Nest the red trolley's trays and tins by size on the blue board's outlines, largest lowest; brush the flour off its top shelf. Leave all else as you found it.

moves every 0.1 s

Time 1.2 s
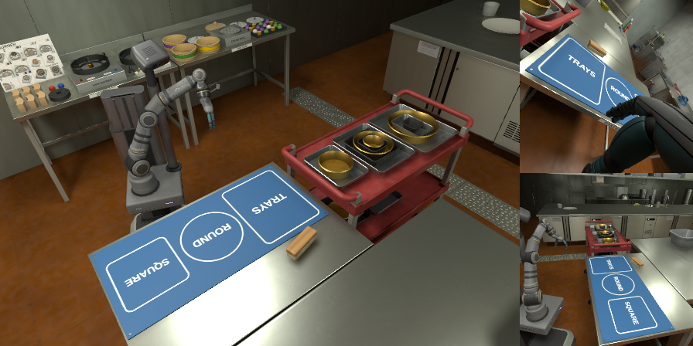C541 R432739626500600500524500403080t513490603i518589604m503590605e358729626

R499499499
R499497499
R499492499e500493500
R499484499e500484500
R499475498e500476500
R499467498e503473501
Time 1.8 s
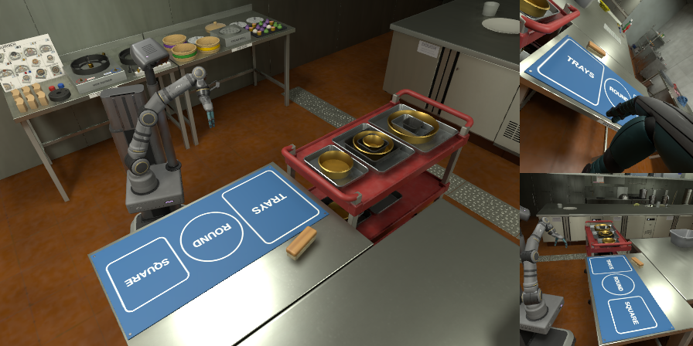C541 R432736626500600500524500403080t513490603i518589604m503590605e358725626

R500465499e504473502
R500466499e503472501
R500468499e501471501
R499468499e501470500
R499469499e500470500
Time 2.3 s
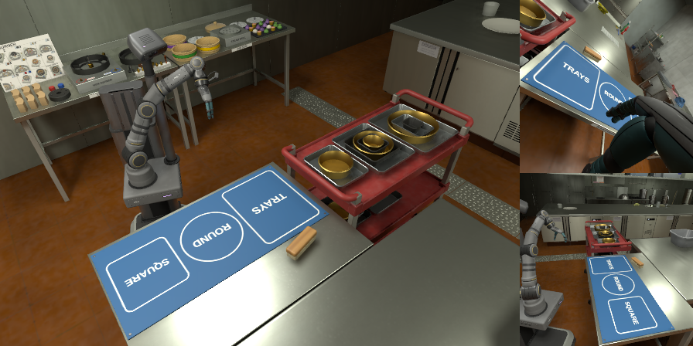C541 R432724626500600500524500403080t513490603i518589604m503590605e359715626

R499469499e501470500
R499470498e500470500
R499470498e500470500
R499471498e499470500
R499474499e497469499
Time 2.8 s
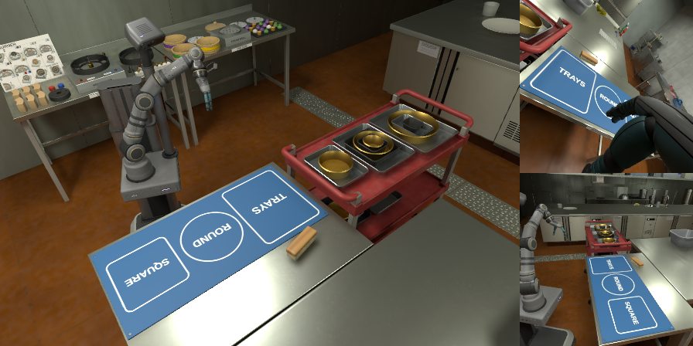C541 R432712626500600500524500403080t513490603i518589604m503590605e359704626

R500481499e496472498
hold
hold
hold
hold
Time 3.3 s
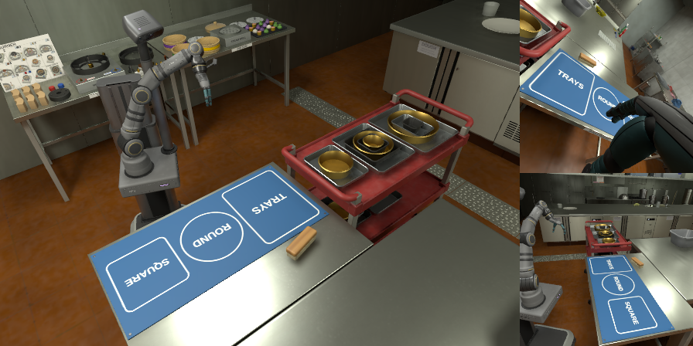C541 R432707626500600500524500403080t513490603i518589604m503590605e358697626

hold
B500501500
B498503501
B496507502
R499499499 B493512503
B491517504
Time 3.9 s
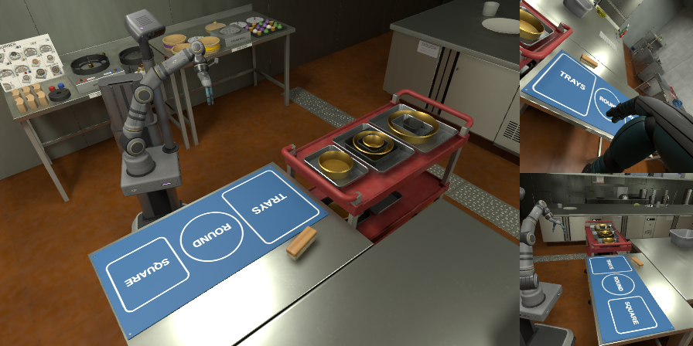C541 R434707628500600500524500403080t513490603i518589604m503590605e360697628

B489521505
B486525506
B484530507
B482534508
B480538509
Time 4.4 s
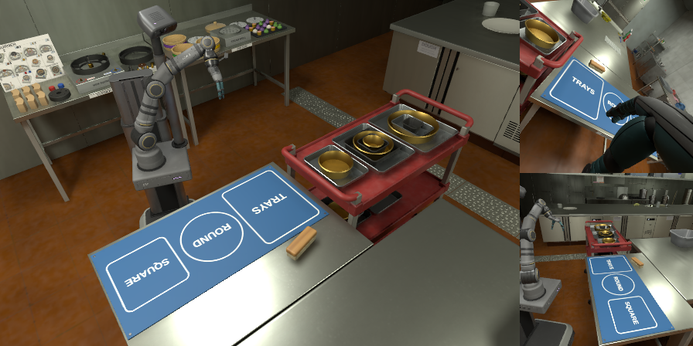C541 R445707640500600500526500404080t513490603i518589604m503590605e371697638

B477541509
B475545510
B473548511
B472552512
B470555513
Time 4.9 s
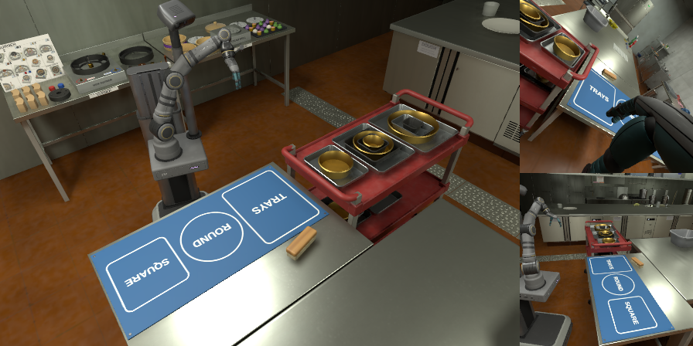C541 R465707664500600500530500405080t513490603i518589604m503590605e389697657

B468558514
B467560514
B466562515
B464565515
B463567516
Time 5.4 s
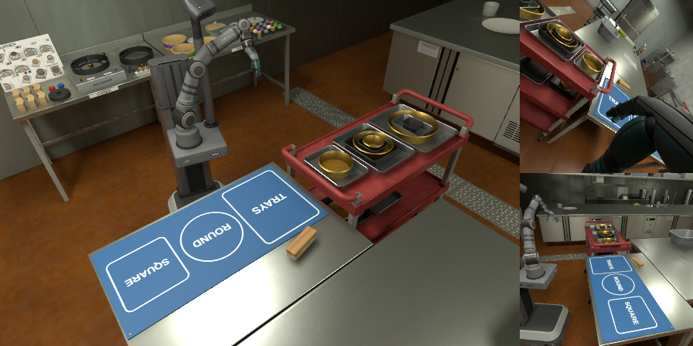C541 R488707695500600500535500406080t513490603i518589604m503590605e413697683

B462569516
B462569517
B461571517
B460571517
B459572517
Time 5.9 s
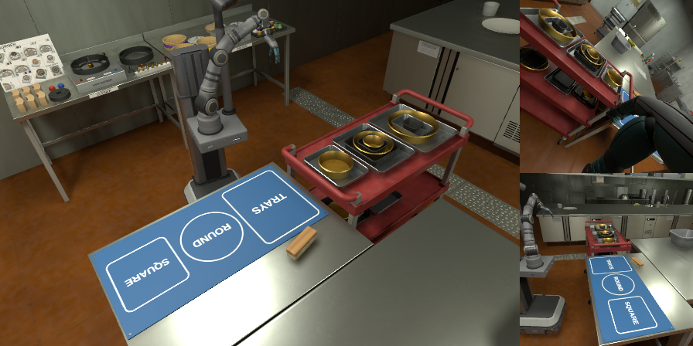C541 R513707732500600500540500408080t513490603i518589604m503590605e438697715

B459572517
B460573517
B460573517
B461572517
B461571517
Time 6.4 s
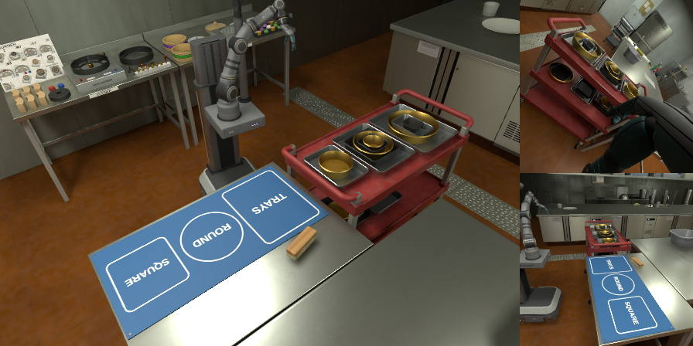C541 R534707767500600500545500411080t513490603i518589604m503590605e462697750

B462569516
B462568516
B463567516
B464565515
B465563514
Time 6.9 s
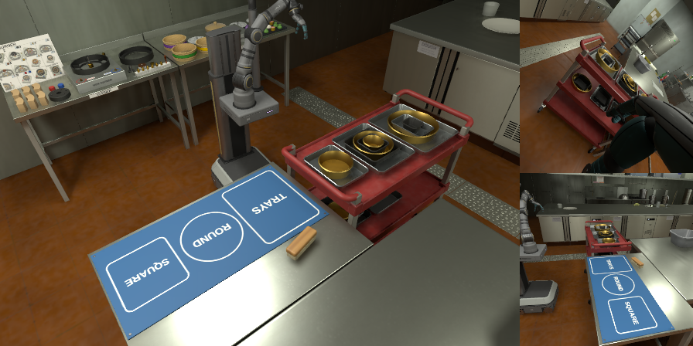C541 R556707808500600500550500414080t513490603i518589604m503590605e483697783

B467560514
B468558514
B470555513
B471552512
B473548512
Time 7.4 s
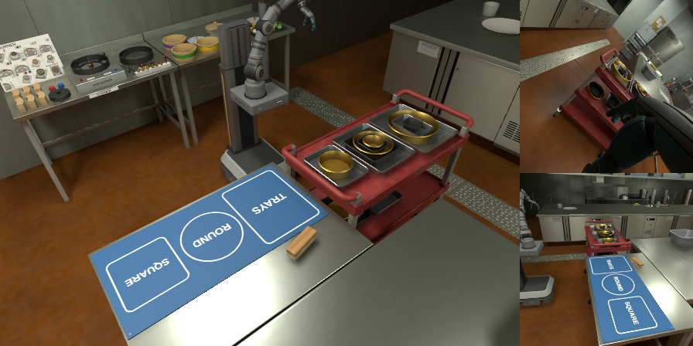C541 R570707839500600500554500416080t513490603i518589604m503590605e499697812

B475545511
B478541510
B480538508
B482534508
B484530507
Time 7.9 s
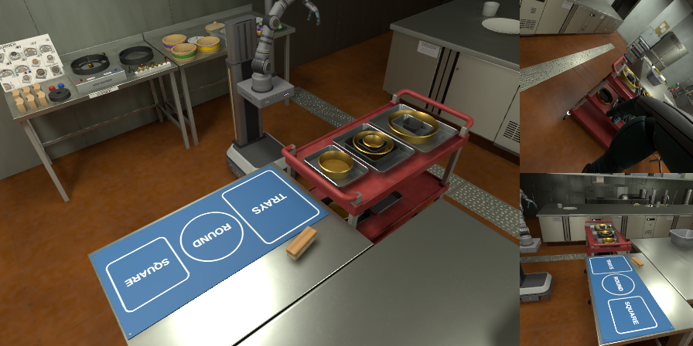C541 R579707862500600500557500418080t513490603i518589604m503590605e509697833

B486525506
B488521505
B491517504
B493512503
B496507502
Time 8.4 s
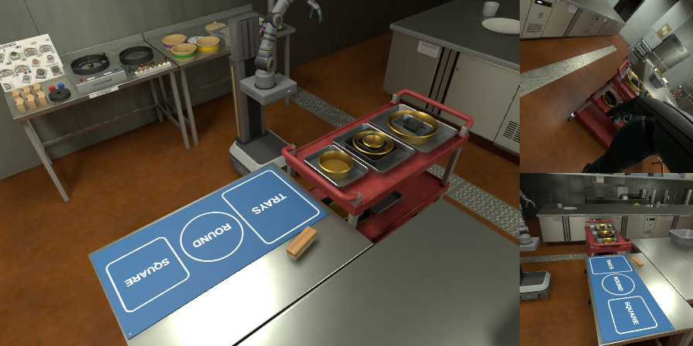C541 R583707872500600500558500419080t513490603i518589604m503590605e514697844

hold
hold
hold
hold
R502501497500500501500
R506503492501499502500
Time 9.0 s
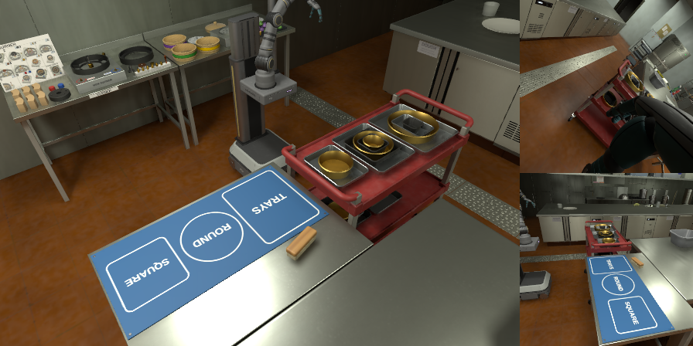C541 R583707872500600500558500419080t513490603i518589604m503590605e514697845

R511506486501498504500
R517510480502496506500
R522513473503495508500
R526517466505494510500
R529519457506494511500
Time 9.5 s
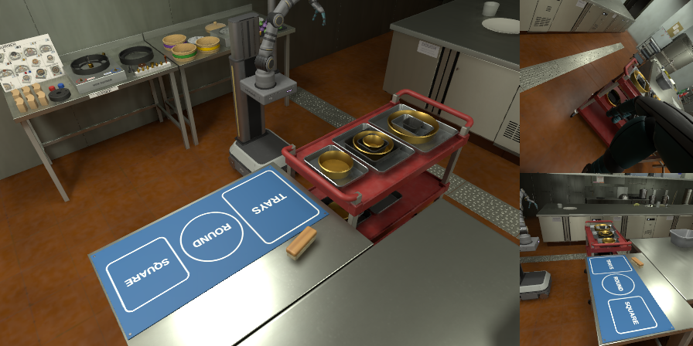C541 R589711866492600502561507421080t513490603i518589604m503590605e516696842

R531522450508493512500
R532524442510492511500
R531525435512492510500e509496471
R529526427514491508500
R526525420516492505500
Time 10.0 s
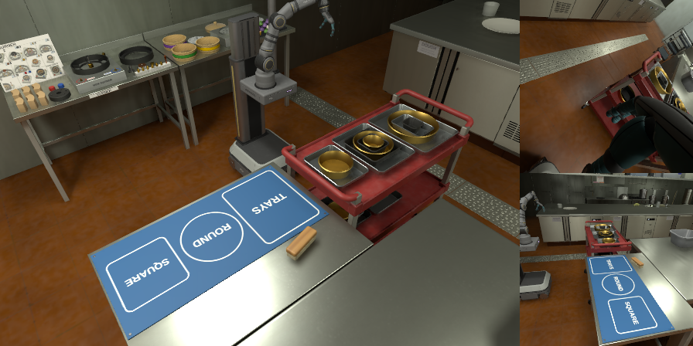C541 R599720845477596514567526430080t513490603i518589604m503590605e520695833

R523525413517492501500
R518523408517494497500
R512521402517495493500e493496467
R505519397515497489500e490496467
R498517393513499485500e486496468
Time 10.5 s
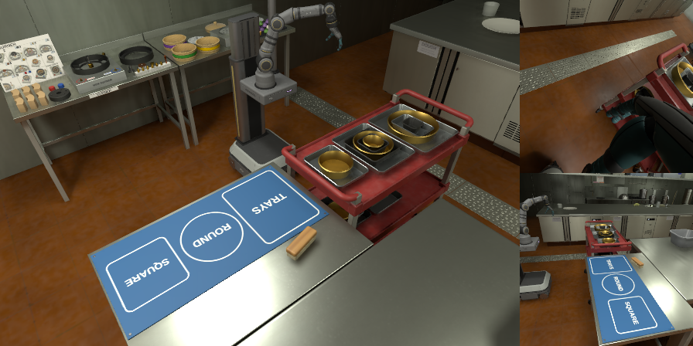C541 R605729812478592532573537443080t513490603i518589604m503590605e519694821

R490514389510502482500e482496472
R481512386506505479500e480496477
R472510385502508477500e478496481
R462508385498511477500e477496485
R452506387493514477500e476497488
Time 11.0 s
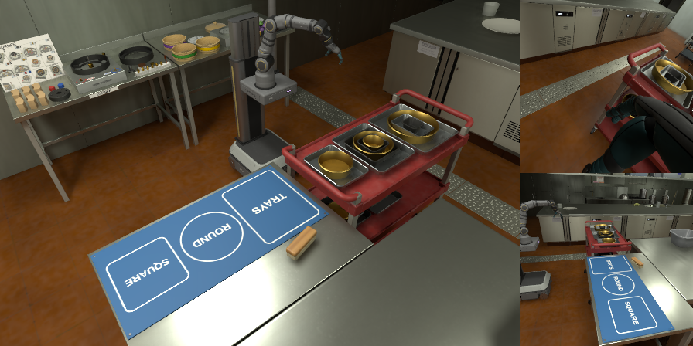C541 R598734772504592540578522442080t513490603i518589604m503590605e512692813

R443505390490517479500e477497492
R435504395487519481500e478497496
R428504402485521485500e480497498
R422504411484522488500
R419504421484523491500
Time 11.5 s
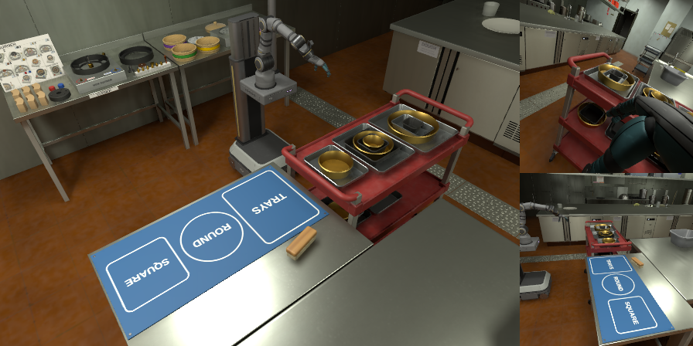C541 R575735734533592521564494424080t513490603i518589604m503590605e504691811

R418504431484523494500
R420504442485522496500
R425505452487520498500
R431505461489518500500
R440504470491515501500
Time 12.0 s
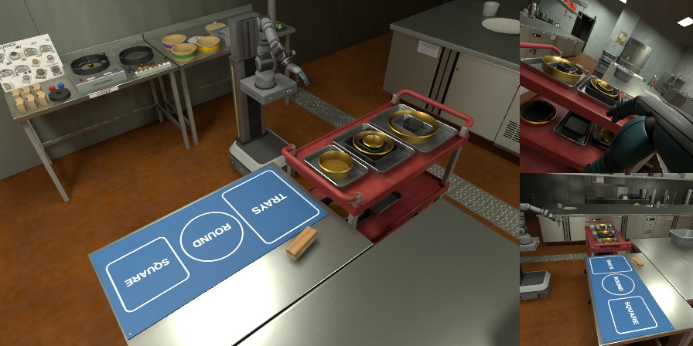C541 R546737712540591494541476412080t513490603i518589604m503590605e499691812

R451504478493513501500
R464503485495509501500
R476502490497506501500
hold
hold
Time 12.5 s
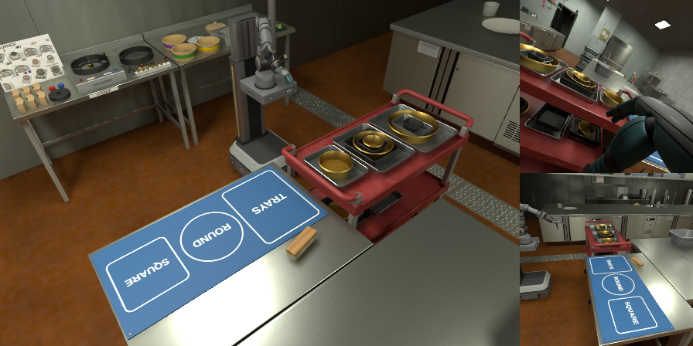C541 R532738706537591483531470410080t513490603i518589604m503590605e498691813

hold
hold
hold
B500501500
B504503500
B510507500
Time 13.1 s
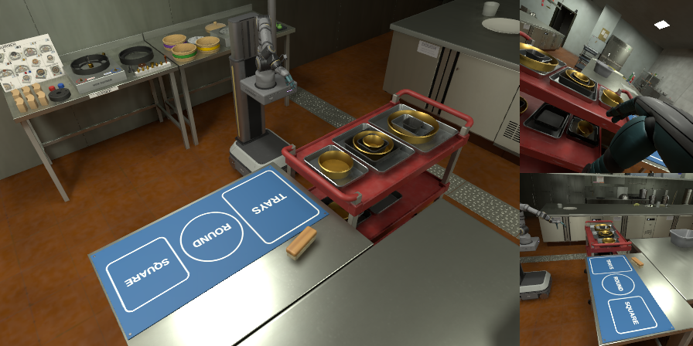C541 R532738706537591483530470410080t513490603i518589604m503590605e498691813

B518512500
B524518500
B531522500
B537526500
B543530501
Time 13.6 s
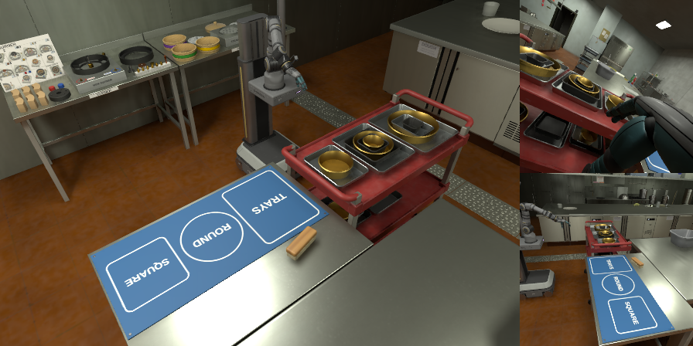C541 R549738700537591483530470409080t513490603i518589604m503590605e513691808

B548534501
B552537500
B556540500
B559542500
B562544500
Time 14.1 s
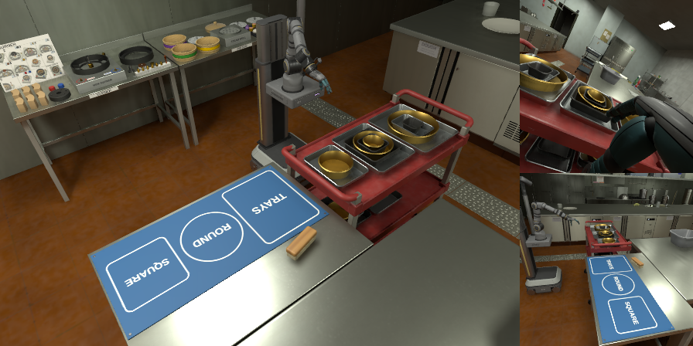C541 R580738689537591483531470410080t513490603i518589604m503590605e543691798

B563545500
B564546500
B564545501
B564545500
B562544500
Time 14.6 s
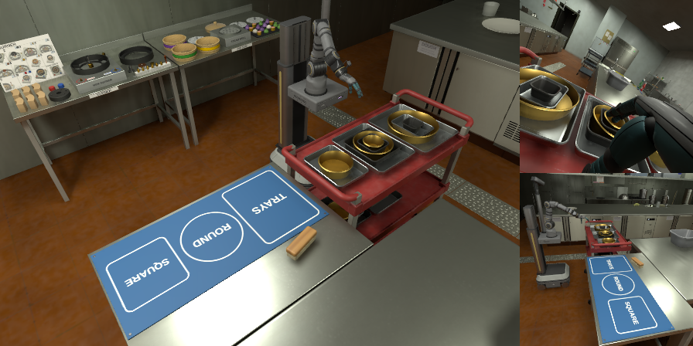C541 R614738678537591483531470410080t513490603i518589604m503590605e580691785

B560543500
B557540501
B553537500
B549534500
B544531500
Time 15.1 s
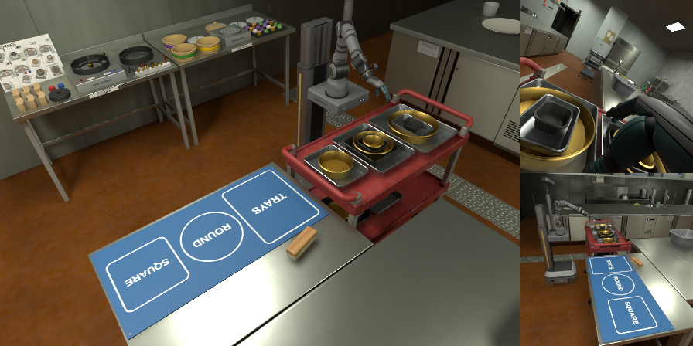C541 R648738666537591483531470410080t513490603i518589604m503590605e611691774

B538528501
B532523500
B526518500
B519513500
B512509500
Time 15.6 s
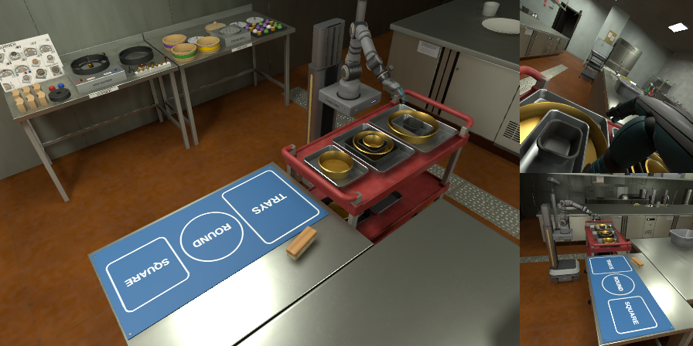C541 R664738660537591483531471410080t513490603i518589604m503590605e629691768

hold
hold
hold
hold
hold
R504505498501498503500t500502501i500498501m500497500
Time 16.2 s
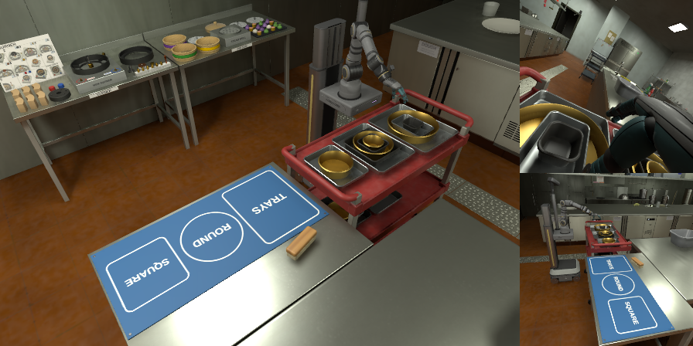C541 R665738660537591483531470410080t513490603i518589604m503590605e631691768

R507510497501496506500t500508501i500492501m500492500
R513518495502493510500t500511501i500489501m500488500
R518525494502491514500t500512500i500488500m500488500
R522530493503489516500t500512500i500489500m500488500
R524533493503488518500t500512500i500489500m500488500
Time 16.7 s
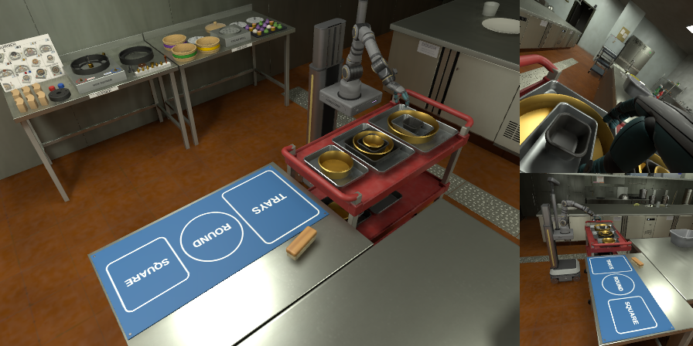C541 R668743659529595487539476411063t513502604i518576605m503577605e633692762

R524534493503488519500t500513500i500488500m500488500
R523533493503488518500t500513500i500489500m500488500
R520529494503490516500t500511500i500490500m500489500
R516523495502492513500t501509499i500494499m500497499
R510515497502494508500t500499500i500498500m500498500
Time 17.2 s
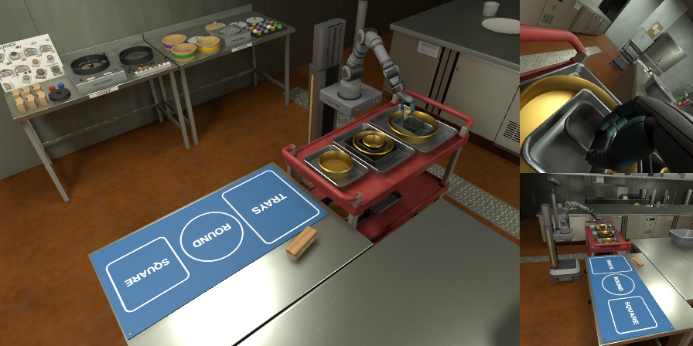C541 R676755656508600494556491418029t513519605i518560606m504560605e639695753

Rt500501500i500498500m500498500
R502503499t501512497i500490498m500494499
Rt500501500i500499500m500498500
Rt500509498i500494499m500497499
Rt499495501i500504501m500502501
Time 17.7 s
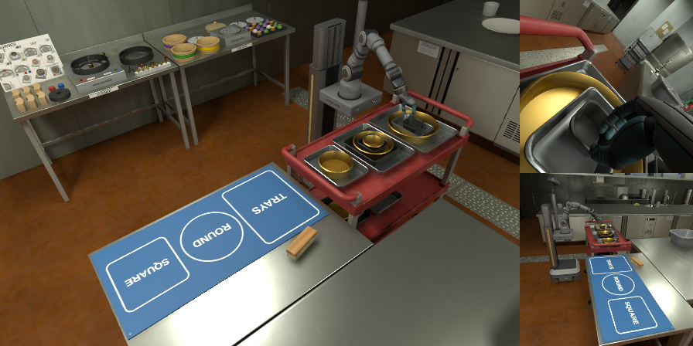C541 R678758656503600496560495420016t513526603i518554605m504556605e640696751

R500501499500501500500
R501507500500503500500
R502513501499504500500
R502519501499504500500i500501500
R501522500
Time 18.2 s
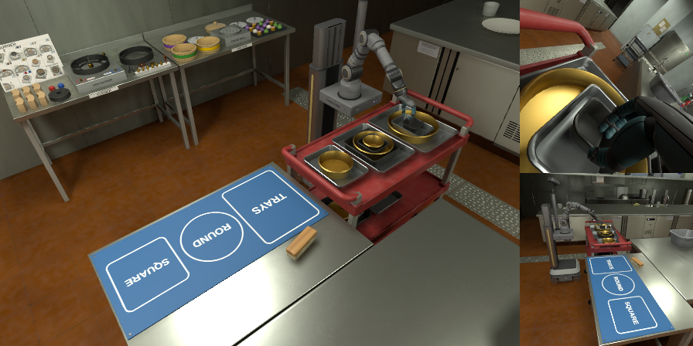C541 R678762656503600495557495418023t512522604i518557605m503558605e641696751

R501523499500502500500
R502522497
R503520496
R503517496
R502512496
